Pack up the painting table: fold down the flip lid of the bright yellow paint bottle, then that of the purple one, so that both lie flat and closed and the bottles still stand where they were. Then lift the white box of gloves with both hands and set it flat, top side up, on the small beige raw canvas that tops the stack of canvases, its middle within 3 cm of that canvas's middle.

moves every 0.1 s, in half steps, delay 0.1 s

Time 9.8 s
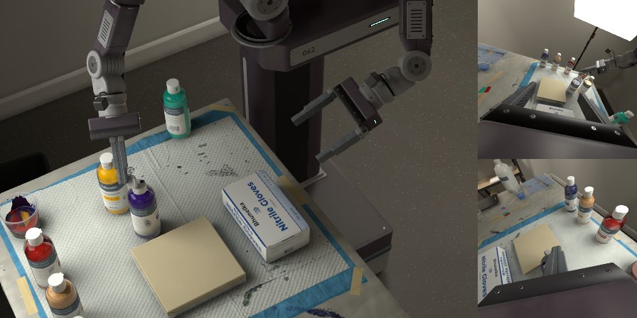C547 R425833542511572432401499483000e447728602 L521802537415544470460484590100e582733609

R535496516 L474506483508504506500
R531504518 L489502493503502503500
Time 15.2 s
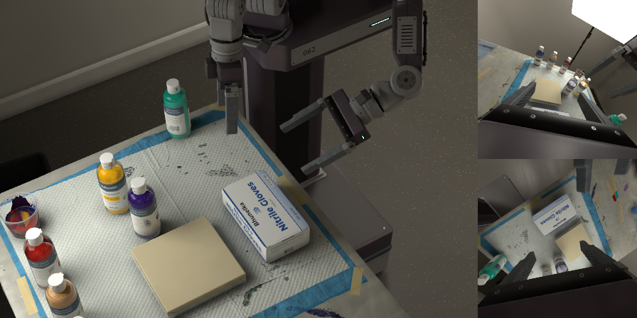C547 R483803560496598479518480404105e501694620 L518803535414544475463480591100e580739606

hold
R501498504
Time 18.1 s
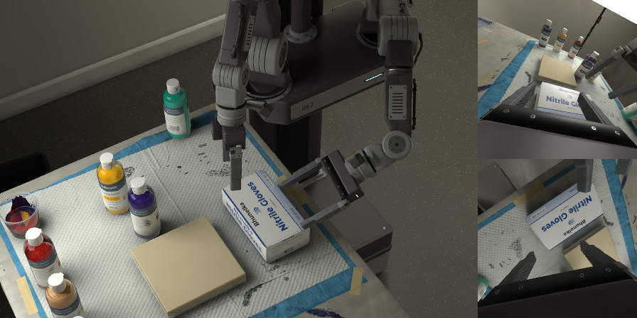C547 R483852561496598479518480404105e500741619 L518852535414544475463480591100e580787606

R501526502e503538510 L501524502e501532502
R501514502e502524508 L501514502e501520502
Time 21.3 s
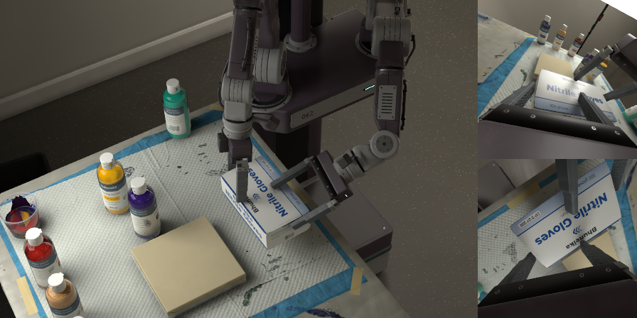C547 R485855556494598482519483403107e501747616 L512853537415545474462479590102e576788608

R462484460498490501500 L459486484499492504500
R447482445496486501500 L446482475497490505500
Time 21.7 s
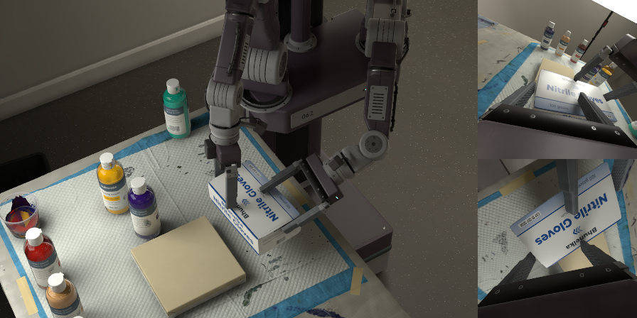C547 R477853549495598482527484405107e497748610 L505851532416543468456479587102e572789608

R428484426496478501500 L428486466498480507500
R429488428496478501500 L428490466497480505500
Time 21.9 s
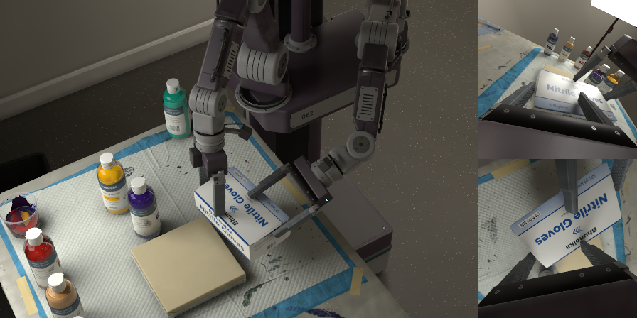C547 R469852541497598481535483408107e493751604 L499849527418541461450479584102e568791609

R431492427496478501500 L429492468495480506500
R434500431496478499500 L430498470495480506500
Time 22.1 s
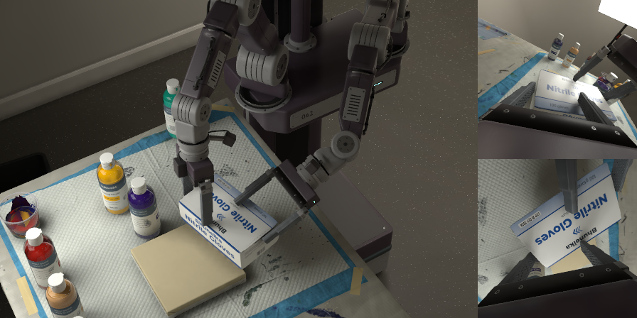C547 R461851534498598481544484412107e489754598 L492849522421540453443479579102e563794609

R437506434496478499500 L432504471496480508500
R443514438496480501500 L435514474494480508500
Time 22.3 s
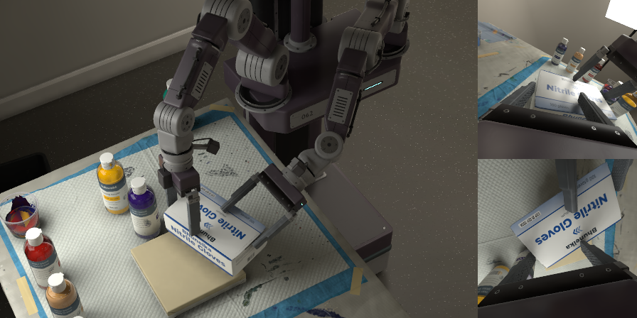C547 R452851525500598480554483417107e481761589 L484849517426538444435480573101e556800609

R451522444496480501500 L441522481494480506500
R466530458496484499500 L455528491495486506500
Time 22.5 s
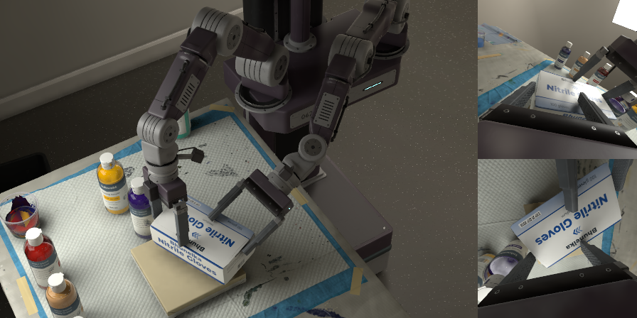C547 R446854519500598480560484422107e476767583 L478852513430536438429479567102e551807610

R481532474497490499500 L468530500495492506500
R496524487 L480522504
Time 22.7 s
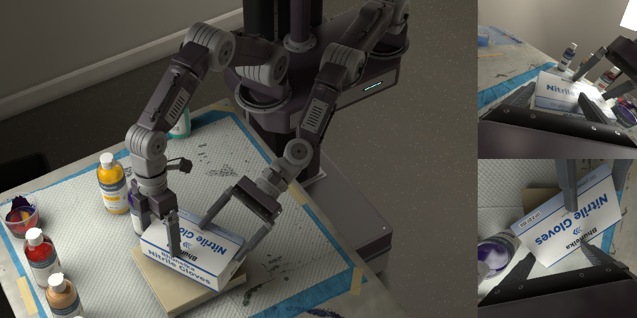C547 R442857515502598479565483425107e474770581 L475855512433535434426480564101e550811610

R503512497 L488510508
R506504500 L491502511
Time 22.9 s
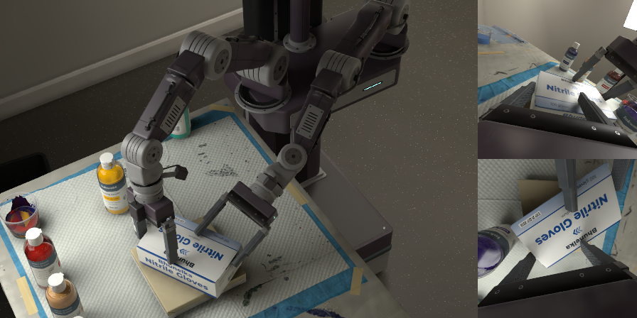C547 R441860514502598479566483427107e473773579 L473858511435533432424480562101e549816611

L493502513
hold
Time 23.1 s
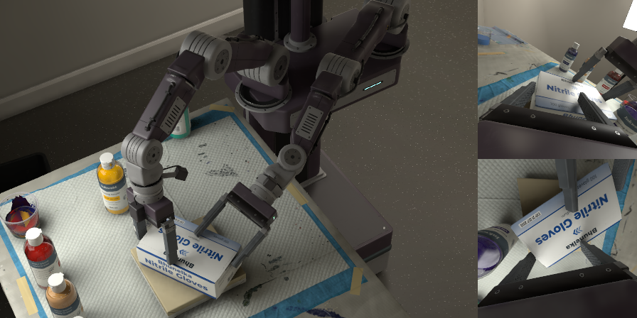C547 R441860514501598479566483427107e473773579 L473858511435533432425480563101e548818611

hold
hold
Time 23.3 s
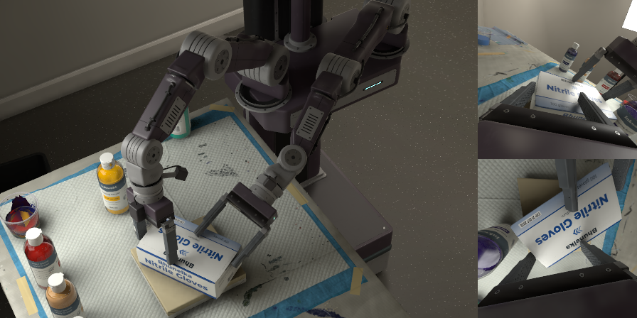C547 R441860514502598479566483427107e473773579 L473858511435532432425480563101e549818611

R503500501499502498503 L497500509503504501508
R497494505 L502496508
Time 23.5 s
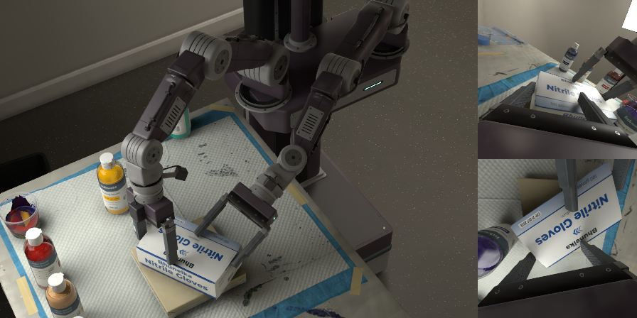C547 R441860514502598479566483427107e473773579 L474858511434532432425480563101e549818611

R492478509 L511486507
R487458512 L520470504
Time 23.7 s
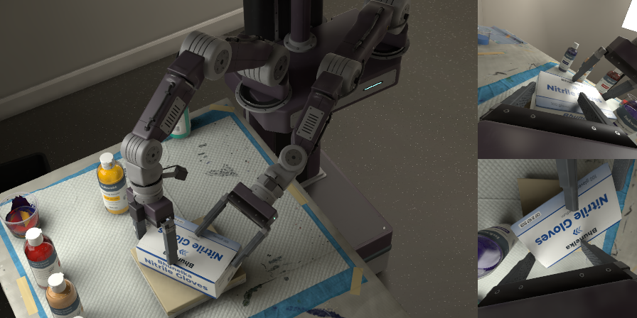C547 R441860514502598479566483427110e473773580 L473858511434533433425480563108e549817611

R490442514 L525452507
R492430513 L527442512
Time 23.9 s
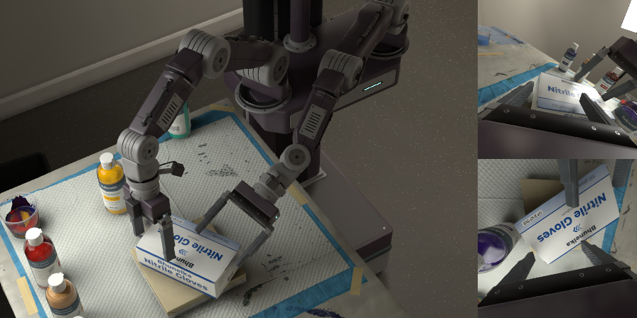C547 R439856515502598479566483427110e472772581 L475856511433533433426479564109e550813610

R490422516 L533436517
R488416516 L536434520
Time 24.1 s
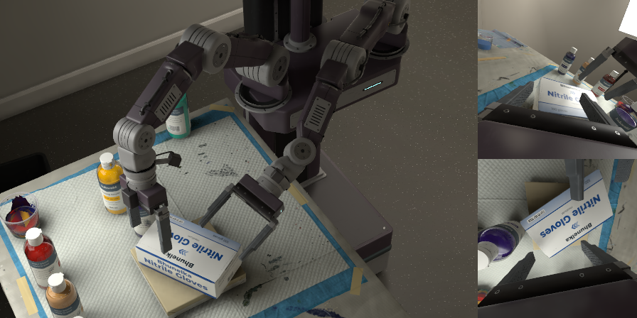C547 R438847516502598479565482426110e473769584 L479848512433532433426479564109e552800611

R489412518 L541434525
R487410519 L544434528
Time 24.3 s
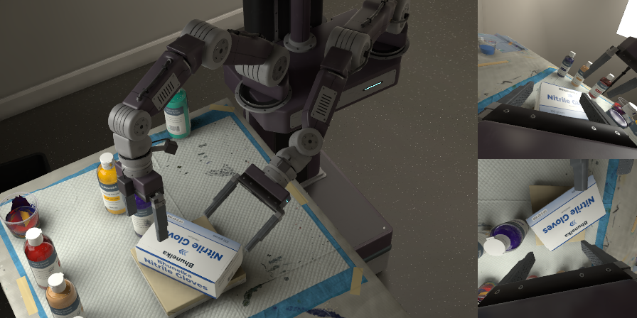C547 R437840518502598478565482426110e473768584 L481843513433532433426479564109e554796612

R487414519 L544440526
R491426518 L536450522
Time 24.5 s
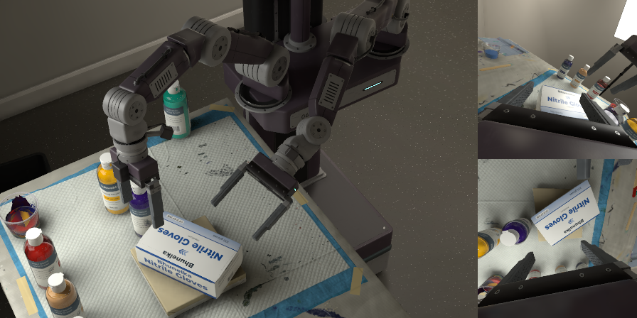C547 R435828520502598478565482426110e472768585 L487834517433532433426479564109e558784616

R493448513 L526466515
R496468508 L516478512
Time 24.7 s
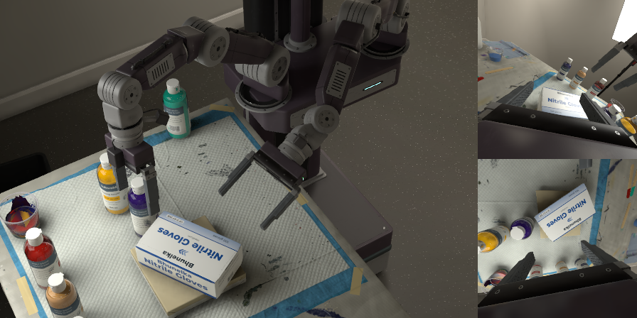C547 R434822521502598478565482426110e471769585 L490830518433532433426479564109e559781617

R497486505 L506488506500500500500
hold
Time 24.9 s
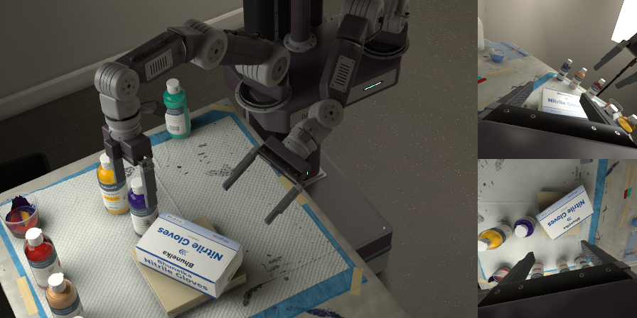C547 R433818522502598479565482426110e470770584 L492828519433532433426479564109e561778618

hold
R503498501
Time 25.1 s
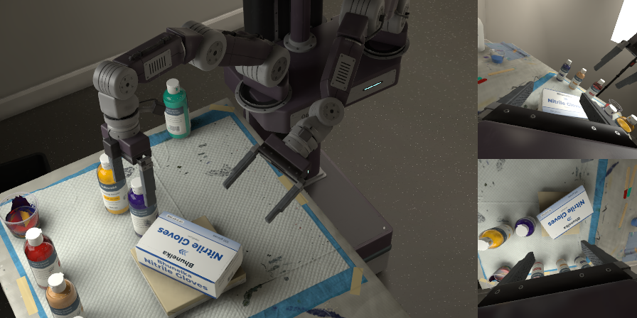C547 R433818522502598479565482426110e470770584 L492827519433533433426479564109e561778618

hold
hold
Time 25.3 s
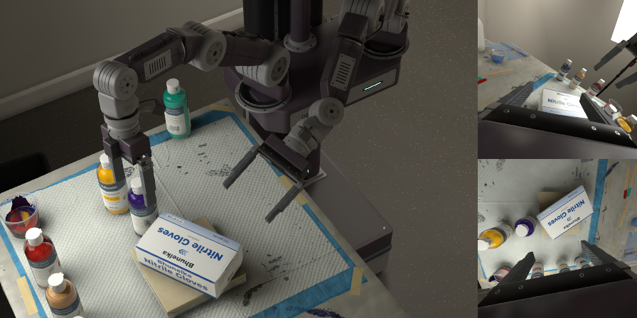C547 R433818522502598479565482426110e470770584 L492827519433533433426479564109e561778618

hold
hold
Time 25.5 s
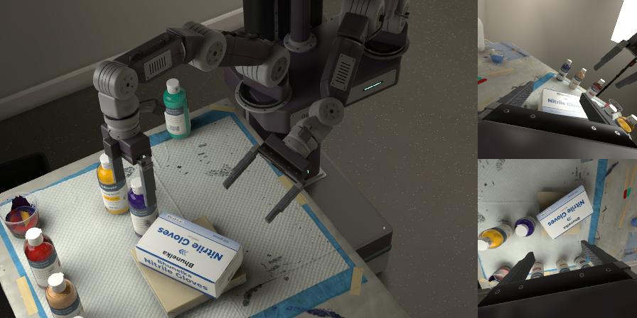C547 R433818522502598479565482426110e470770584 L492828519433533433426479564109e561778618

hold
hold
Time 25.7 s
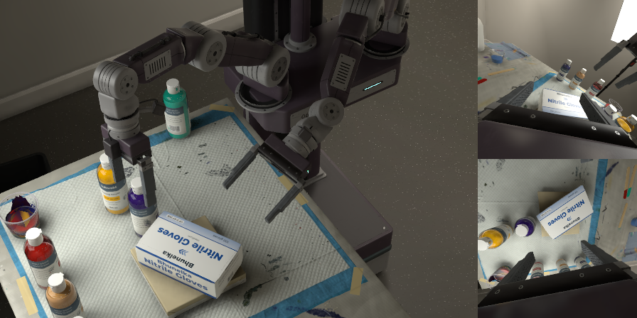C547 R433818522502598479565482426110e470770584 L492828519433533433426479564109e561778618

hold
hold
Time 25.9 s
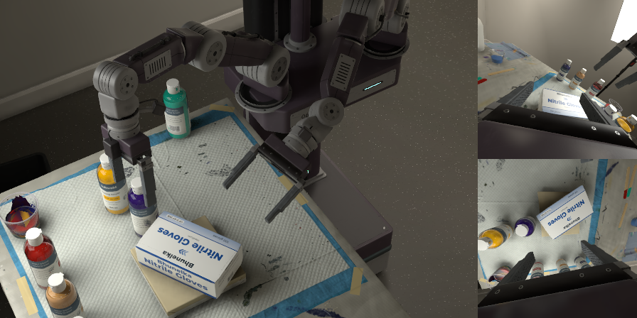C547 R433818522502598479565482426110e470770584 L492828519433533433426479564109e561778618

done
